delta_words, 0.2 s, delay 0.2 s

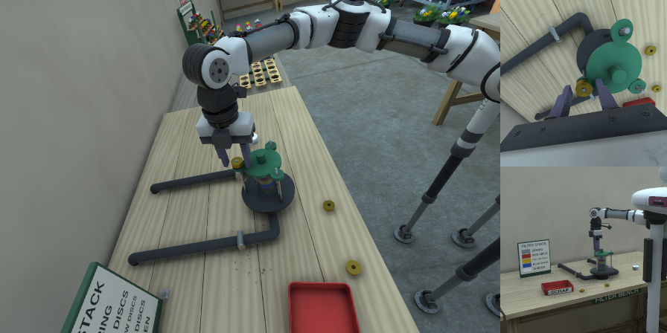R -101 357 382, -1 100 0, 98 1 -18, 44. Base. Camera 534, -13 70 70, 98 19 0

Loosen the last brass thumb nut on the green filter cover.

R right 0 tipaway 0 close 44 B500500500
